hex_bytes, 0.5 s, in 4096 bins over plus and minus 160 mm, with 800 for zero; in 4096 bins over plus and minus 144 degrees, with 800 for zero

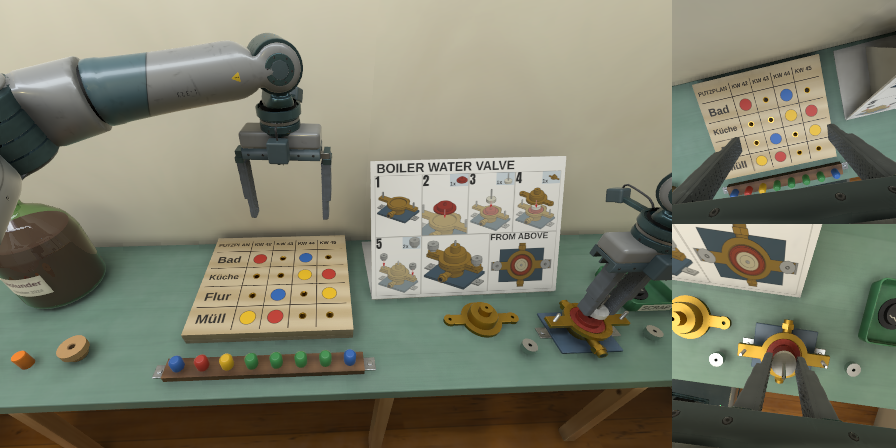R 488 480 355, 0 100 0, 100 0 4, 35. L -90 356 488, 0 100 0, 100 0 -4, 128. Base. Camera 564, 0 62 78, 100 0 0

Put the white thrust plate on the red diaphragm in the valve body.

8087EF8A3800800800CE3800800800800800800000800800800
